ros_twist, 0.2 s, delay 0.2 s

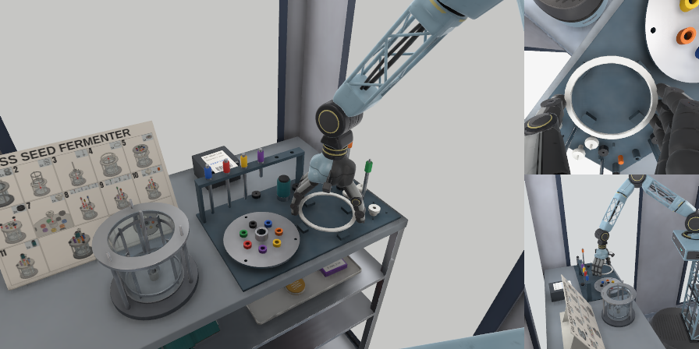R 704 -1 50, 0 0 -100, 49 87 0, 152, tips 0 -90 176, 30 80 178, 0 87 178, -30 81 178. Camera 2 285 690, 81 -12 -58, -16 -99 -1

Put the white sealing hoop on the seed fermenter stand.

twist: {linear: {x: -0.040, y: 0.132, z: 0.118}, angular: {x: 0.01, y: 0.03, z: -0.65}}
gripper: {position: 0.139}
thumb: {thumb_x: 0.000, thumb_y: 0.000, thumb_z: 0.000}
index: {index_x: 0.000, index_y: 0.000, index_z: 0.000}
middle: {middle_x: 0.000, middle_y: 0.000, middle_z: 0.000}
ring: {ring_x: 0.000, ring_y: 0.000, ring_z: 0.000}
